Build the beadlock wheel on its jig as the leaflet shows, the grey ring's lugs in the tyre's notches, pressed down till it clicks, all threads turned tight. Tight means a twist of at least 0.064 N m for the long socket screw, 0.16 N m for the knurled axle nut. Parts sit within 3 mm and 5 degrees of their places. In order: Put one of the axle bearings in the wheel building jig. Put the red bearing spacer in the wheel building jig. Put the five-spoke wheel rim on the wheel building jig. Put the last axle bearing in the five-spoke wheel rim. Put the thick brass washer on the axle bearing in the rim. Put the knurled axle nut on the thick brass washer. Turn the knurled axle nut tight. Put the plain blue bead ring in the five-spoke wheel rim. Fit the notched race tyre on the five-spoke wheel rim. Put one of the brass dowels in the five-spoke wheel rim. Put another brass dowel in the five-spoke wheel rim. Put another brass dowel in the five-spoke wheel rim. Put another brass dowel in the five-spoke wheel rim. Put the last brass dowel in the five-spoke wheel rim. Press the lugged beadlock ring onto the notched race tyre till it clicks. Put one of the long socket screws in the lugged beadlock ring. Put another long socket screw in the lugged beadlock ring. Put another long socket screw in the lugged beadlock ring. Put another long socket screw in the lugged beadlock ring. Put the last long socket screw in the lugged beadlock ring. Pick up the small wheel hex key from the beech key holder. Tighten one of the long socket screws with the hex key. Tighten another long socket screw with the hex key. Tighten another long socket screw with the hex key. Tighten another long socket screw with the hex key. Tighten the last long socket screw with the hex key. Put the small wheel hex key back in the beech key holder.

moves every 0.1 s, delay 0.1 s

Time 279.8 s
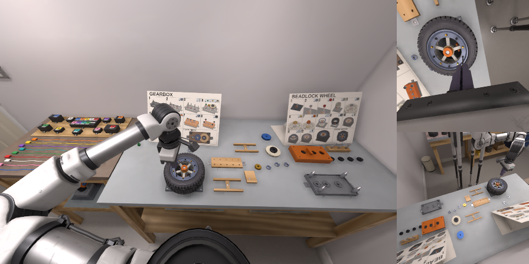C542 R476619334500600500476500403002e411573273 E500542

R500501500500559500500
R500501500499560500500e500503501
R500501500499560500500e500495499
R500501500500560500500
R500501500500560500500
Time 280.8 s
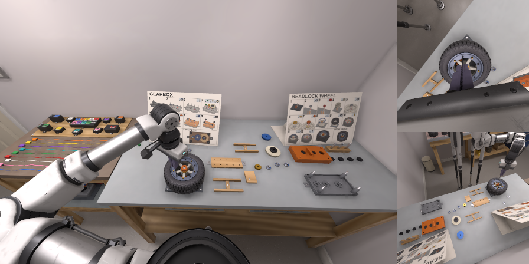C542 R476619334500600500420500559002e411577273 E500542

R500501500500500500500
R500500500
R500498500500497500500
R500496500500490500500
R500496500500471500500
R500498500500452500500
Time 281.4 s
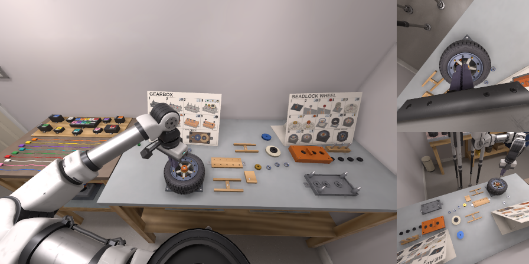C542 R476618334500600500417500555002e411577273 E500542

R500500500500443500500
R500500500500441500500
R500500500500441500500
R500500500500441500500
R500500500500441500500
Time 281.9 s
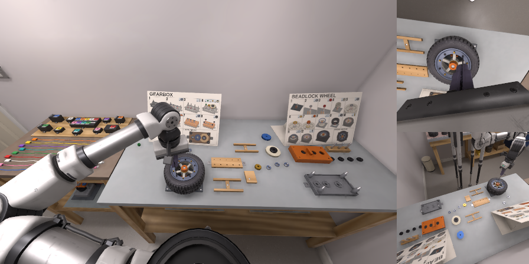C542 R476618334500600500408500460002e411569272 E500542

R500500500500441500500
R500500500500442500500e503478495
R500500500501441500500
R500499500501441500500
R501499500500441499500
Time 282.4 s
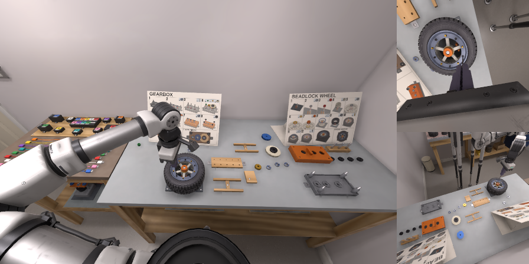C542 R476618334499600499494499400002e412558270 E500542

R500500500500441499500
R500500500500441500500e505484498
R500500500500441500500e502497501
R500500501500441500500e501497500
R500500501500441500500e499504501
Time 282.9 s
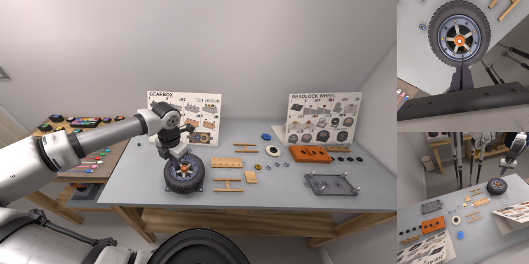C542 R476617334500600499586499449002e414551268 E500542

R500500500500441500500e500500500
R500500500500441500500e499502500
R500500500500441500500e500499499
R500500500500441500500e500500499
R500500500500441501500e500501501
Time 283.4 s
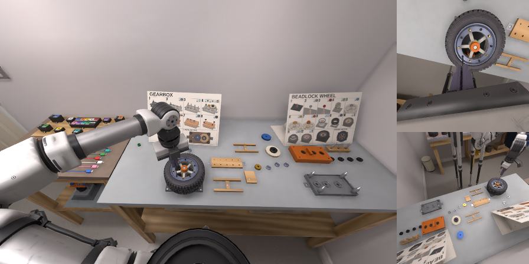C542 R476618334501600499585500553002e414551268 E500542

R500500500500441500500e501497499
R500500500500445500500e499503500
R500501499500465500500
R500503500
R500504500
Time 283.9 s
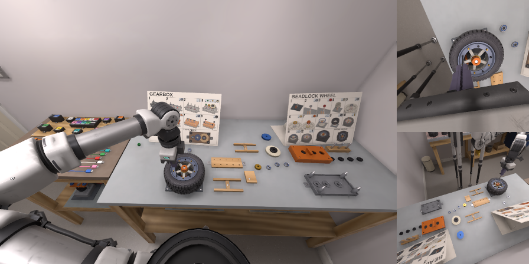C542 R476618334501600500507500600002e414552268 E500542

R500504500500500500500
hold
hold
R500501500500525500500e497512503
R500501501500549500500
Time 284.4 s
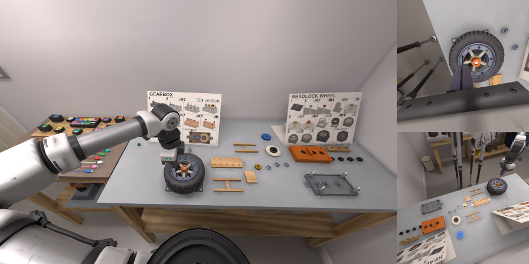C542 R476619334501600500505500600002e414552268 E500542

R500501501500559500500
R500501501500560500500
R500501500500560500500
R500501500500560499500e496520502
R500501500500560499500
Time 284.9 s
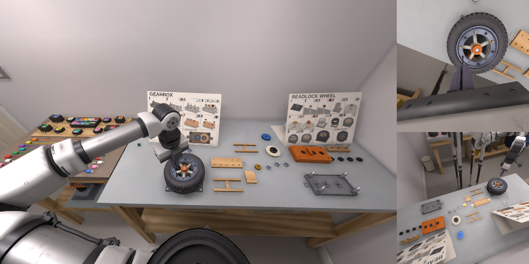C542 R476619334500600499587501549002e412561271 E500542

R500501501500560500500
R500501501500560500500e498518504
R500501500500560499500
R500501500500560499500
R500501500500559499500e499505499
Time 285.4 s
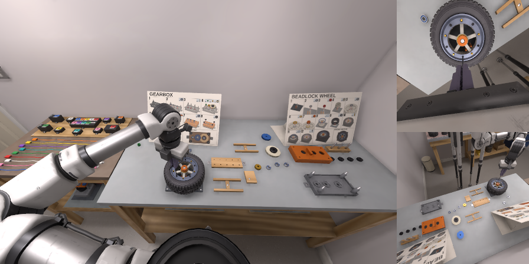C542 R476619334500600499583500444002e411570273 E500542

R500501500500559500500e500498499
R500501500500560500500
R500501500500560500500
R500501500500559499500e500498498
R500501500500559500500e500492497
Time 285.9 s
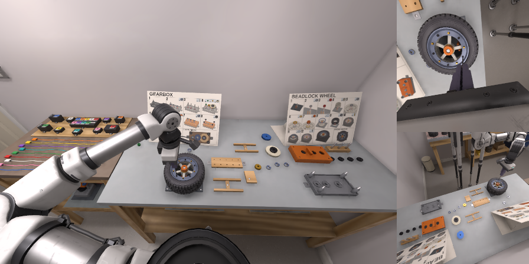C542 R476619334499600500487499401002e411573273 E500542

R500501500500560500500
R500501500500560500500
R500501501500556500500e501495500
R500501500500535500500
R500501500500513500500
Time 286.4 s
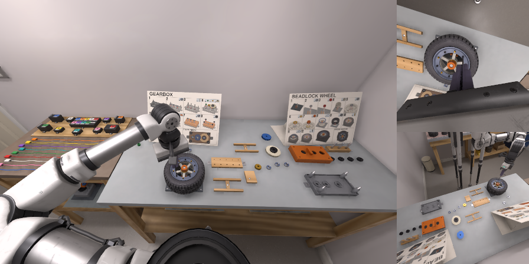C542 R476619334500600500406500465002e411572272 E500542

hold
hold
R500501500500507500500
R500501500500512500500
R500501500500509500500
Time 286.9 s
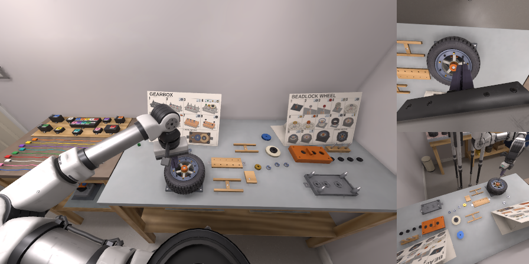C542 R476619334500600500402500479002e411572272 E500542

hold
R500501500499502501500
hold
hold
R500500500500490501500
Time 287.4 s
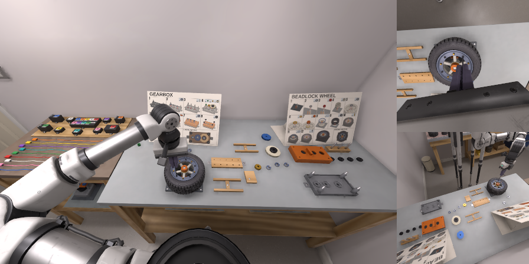C542 R476619334501600500401501487002e411573272 E500542

R500500500500481501500
R500497500500486500500
R500494500500491500500
R500491500500475500500
R501491501500455500500e503479499
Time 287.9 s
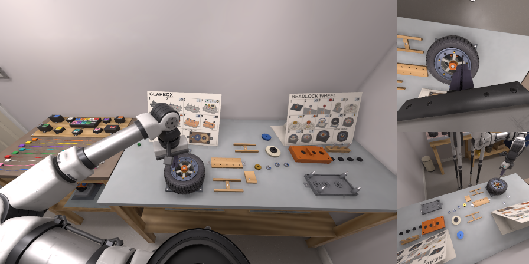C542 R476618334500600500406500467002e411570272 E500542

R504493503500445500500e504477501
R507496504500444500500e506478505
R510499507500444500500e507478508
R513500509500443499500
R515500510501443499500
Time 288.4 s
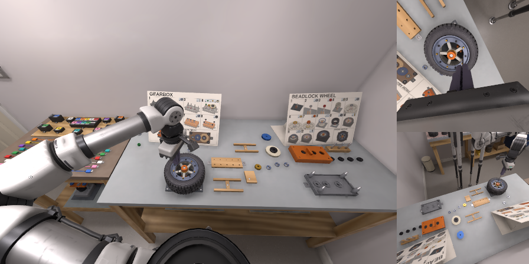C542 R479615336499600499471499404002e414559274 E500542

R516500511500443500500
R517500512500443500500e510491520
R518500512500443500500e509496521
R517500511500443500500e508503521
R516500510500443500500e508500518
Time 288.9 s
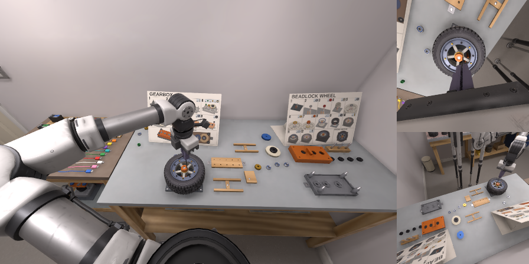C542 R488615341500600499569499428002e419551283 E500542

R514500509501443500500e508501516
R512500508501443500500e507502514
R509500506500444500500e506497509
R505500504500443500500e504501507
R503502502500443500500e501499502
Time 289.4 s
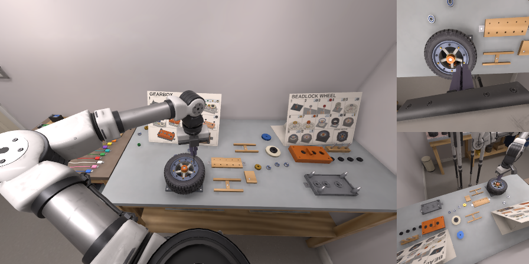C542 R495615346500600499597500525002e423551291 E500542

R501504500500447500500e500499500
R500504500500467500500e499504501
R500503500500488500500e497513503
R500502500500498500500
hold
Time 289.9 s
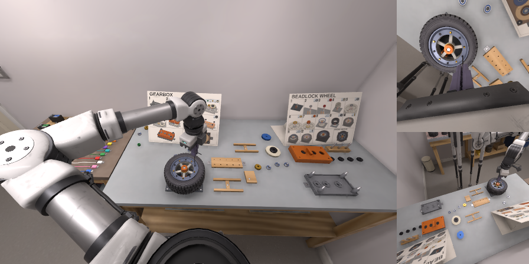C542 R495616346501600499557500582002e423553292 E500542

hold
hold
R500501499
R500502498
R500503498
R500503499
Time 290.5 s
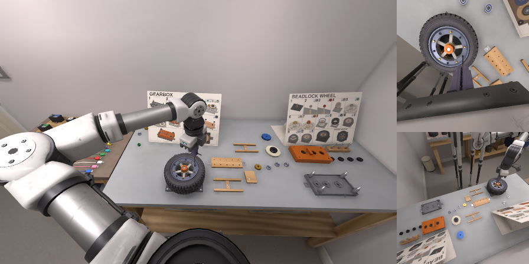C542 R495617346500600499557500582002e423554292 E500542

R500503500
R500504500
hold
hold
R500500500
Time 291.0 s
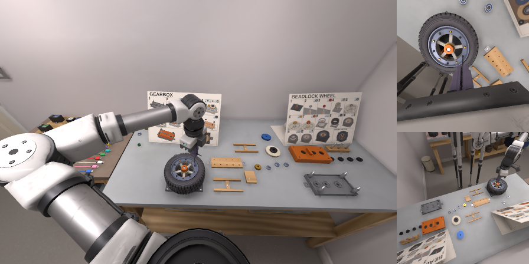C542 R495618346501600500557500582002e422555292 E500542

R500498500499498500500
R500497500500491500500
R500498500500485500500
R500501500500488500500
R500503501
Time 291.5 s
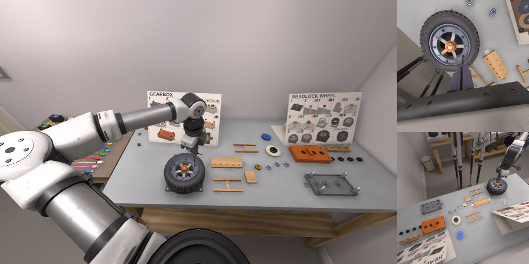C542 R495617346501600499544500590002e423553292 E500542

R500503500
R500503500
R500503500
hold
hold
R500500500
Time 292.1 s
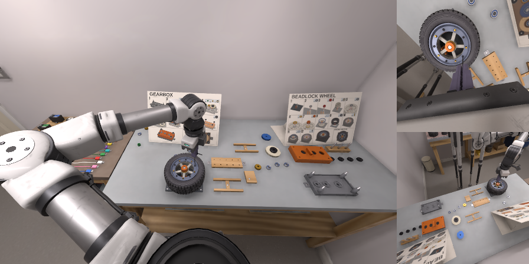C542 R495618346501600499542500591002e423553292 E500542

R500498500500503500500
R500497500500518500500
R500498500500530500500
R500501500500523500500
R500503500
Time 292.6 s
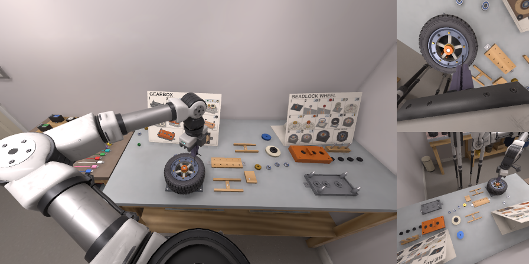C542 R495617346501600499566500575002e423554292 E500542

R500504500
R500503500500500500500
R500502500
hold
hold
R500501500500524500500
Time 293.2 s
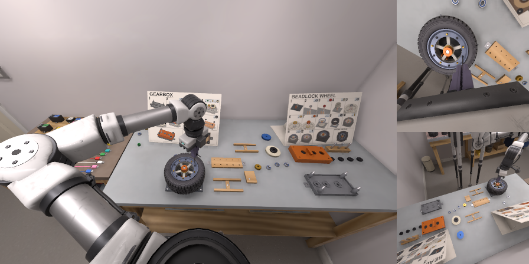C542 R495618346500600499568500573002e422555293 E500542

R500501500500548500500e497518504
R500501500500558500500
R500501500500558500500
R500501500500558500500
R500501500500558500500
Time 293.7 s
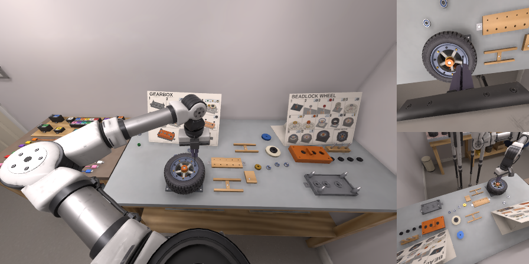C542 R495618346500600499600500493002e421562294 E500542

R500501500500559500500
R500501500499559500500
R500501500499558500500e500516504
R500501500500558500500
R500501500500558499500
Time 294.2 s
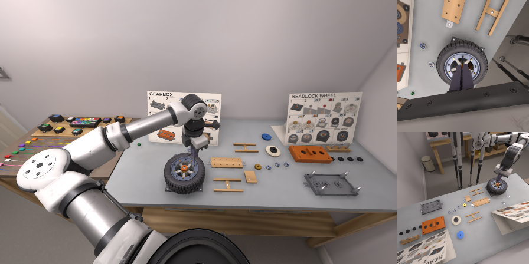C542 R495618346499600499541500409002e421569296 E500542

R500501500499558500500e500508502
R500501500500559500500e500494499
R500501500500559500500
R500501500500558500500
R500501500499558500500
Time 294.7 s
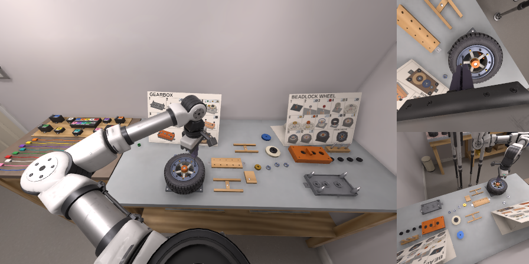C542 R495619346500600500439500421002e421572296 E500542

R500501500499559500500e500495499
R500501500500559500500
R500501500500558500500
R500501500500558500500
R500501500500558500500
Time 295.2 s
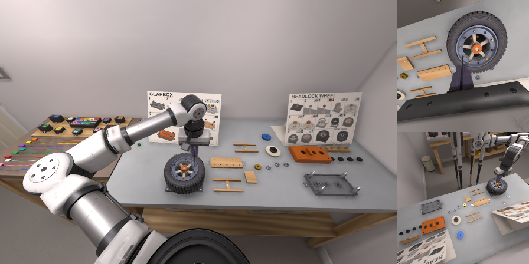C542 R495618346500600500401500517002e421573296 E500542

R500501500500555500500
R500501500500535500500
hold
hold
hold
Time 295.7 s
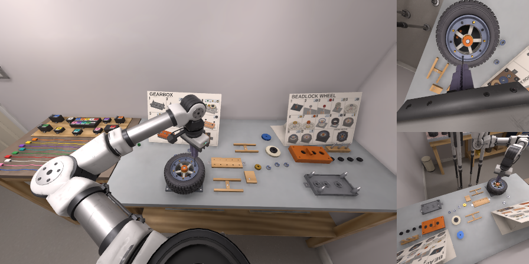C542 R495618346501600500431500572002e421577297 E500542

R500498500500497500500
R500496500500490500500
R500496500500471500500
R500498500500452500500
R500500500500443500500
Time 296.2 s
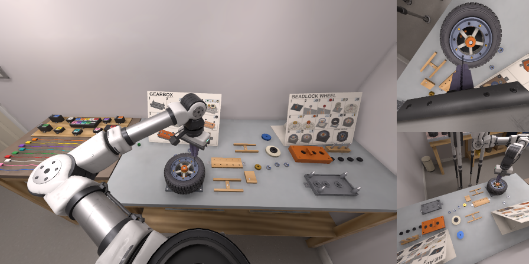C542 R495617346500600500413500549002e421575297 E500542

R500500500500442500500
R500500500500442500500
R500500500500441500500
R500500500500441500500
R500500500500441499500
